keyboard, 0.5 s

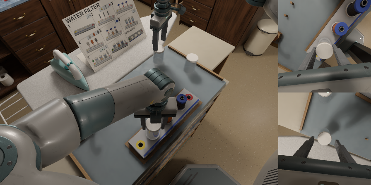R 83 598 694, 0 100 0, -52 0 -85, 76. L 33 613 254, 0 100 0, 100 0 2, 58. Base. Camera 738, -3 83 55, 100 3 0

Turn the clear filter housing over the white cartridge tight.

L> e61 x5
